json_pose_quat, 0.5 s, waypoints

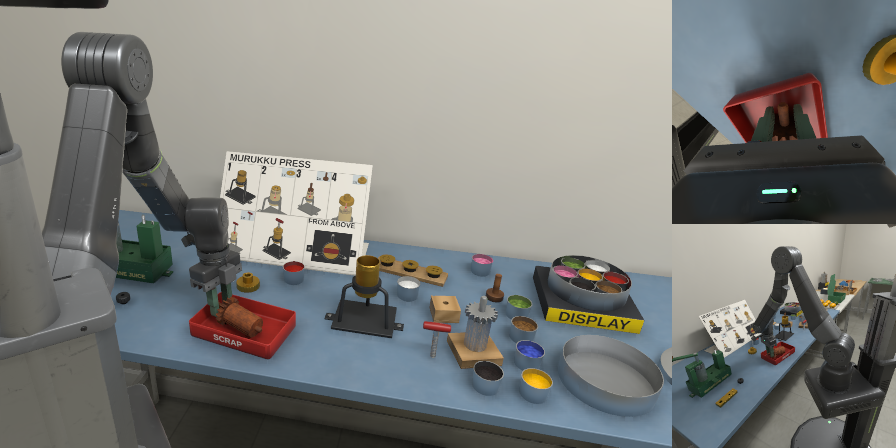R 320 -335 860, -6 -3 -100, 41 -91 0, 28. Base. Camera -604 -28 1533, 75 -50 -43, -54 -84 3
{"arm": {"position": [0.320, -0.335, 0.860], "rotation": [0.007, 0.977, 0.210, -0.034], "gripper": 0.028}, "base": [0.000, 0.000, 0.000]}

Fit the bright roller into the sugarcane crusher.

{"arm": {"position": [0.316, -0.339, 0.913], "rotation": [0.011, 0.979, 0.201, -0.034]}}
